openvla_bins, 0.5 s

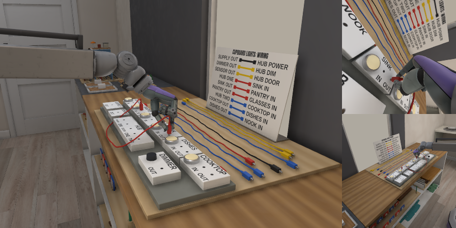R -11 38 850, 16 98 -8, 93 -12 36, 0, tips 15 41 121, 16 62 122, 7 32 70, -8 29 64, -17 31 56. Base. Camera 1212, -1 -95 -30

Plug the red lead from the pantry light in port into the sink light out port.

126 136 129 128 128 128 0 127 127 129 129 127 128 128 128 128 128 128 128 128 128 128 128 128 128
